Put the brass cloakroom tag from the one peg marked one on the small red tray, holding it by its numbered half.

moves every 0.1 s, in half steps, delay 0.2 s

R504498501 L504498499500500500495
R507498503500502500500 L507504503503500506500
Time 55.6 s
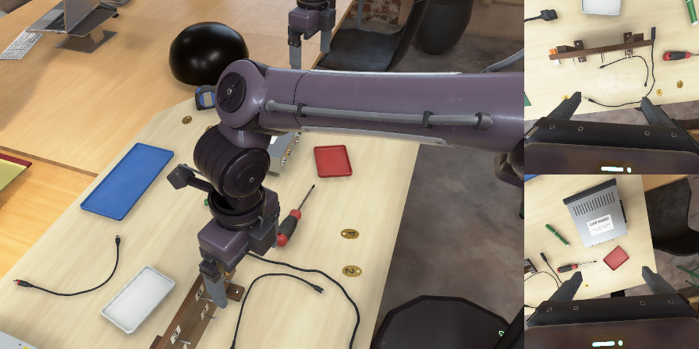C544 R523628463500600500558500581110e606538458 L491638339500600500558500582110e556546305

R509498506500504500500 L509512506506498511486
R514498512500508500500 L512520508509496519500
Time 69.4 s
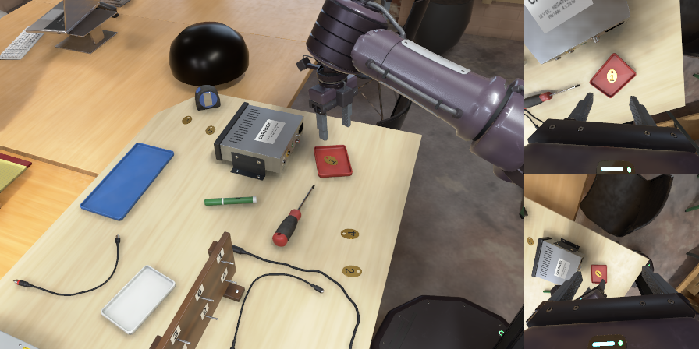C544 R553628496500600500599500515110e629535482 L539671457509599489578500562067e530576395

hold
hold
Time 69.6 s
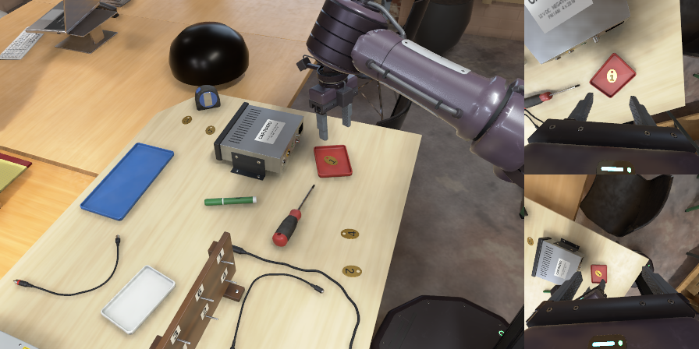C544 R553628496500600500599500515110e629535482 L539671457509599489578500562067e530576395

hold
hold
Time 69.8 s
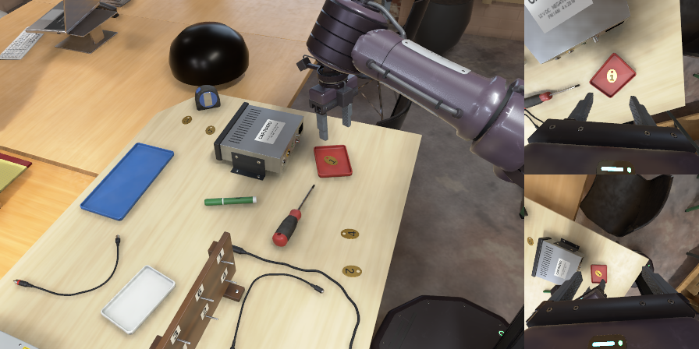C544 R553628496500600500599500515110e629535482 L539671457509599489578500562067e530576395

hold
hold
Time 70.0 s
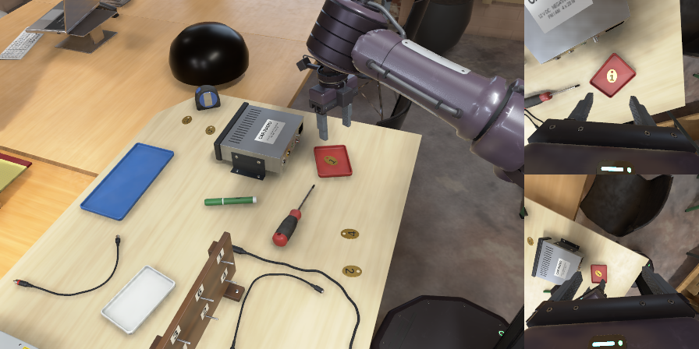C544 R553628496500600500599500515110e629535482 L539671457509599489578500562067e530576395

done
